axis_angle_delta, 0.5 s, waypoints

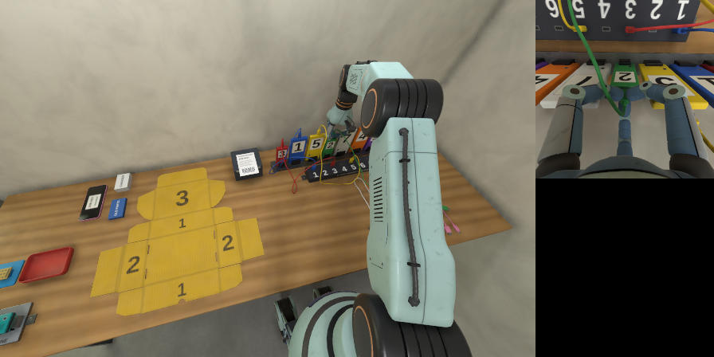R 597 -226 914, 0 0 -100, 50 87 0, 6, tips 0 -11 131, 10 5 131, -9 5 131. Base. Camera 41 193 1509, 56 -14 -81, -24 -97 0

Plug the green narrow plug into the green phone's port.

position: 0.0 -0.1 -1.4; rotation: 0.23 0.97 -0.03 0.4; gripper: 0.0; thumb: 0.0 0.5 -0.4; index: -0.8 -0.5 -0.5; middle: 0.8 -0.5 -0.6
base: 0.0 0.0 0.0
